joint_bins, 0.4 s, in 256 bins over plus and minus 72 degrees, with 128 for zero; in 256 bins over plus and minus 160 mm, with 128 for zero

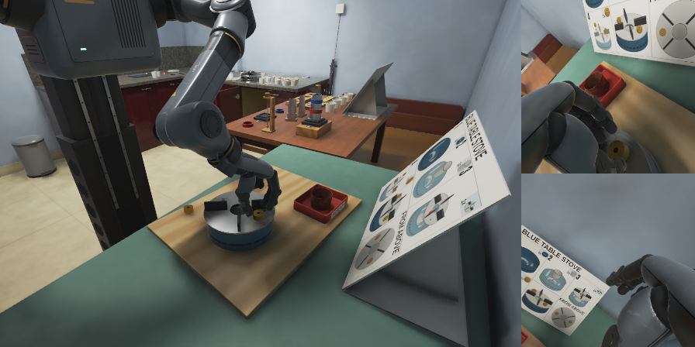R joints 110 35 -66 67 -103 90 -126, 598 69 558, 0 0 -100, 100 0 0, 96, tips 17 -13 122, 29 106 123, 6 107 125, -18 107 121. L joints 83 10 -105 73 73 -90 154, 563 -17 102, 0 1 -100, -36 -93 -1, 28, tips 17 -25 123, 26 -69 124, 6 -69 125, -13 -40 66. Torso joints 781. Camera 823 -386 424, -50 73 -47, 83 56 -1

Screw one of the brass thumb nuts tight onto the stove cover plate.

128 128 128 128 128 128 128 255 128 128 128 128 128 128 128 128 128 128 128 128 127 125 124 123 129 131 128 54 128 125 127 128 130 128 128 132 128 128 128 128 127
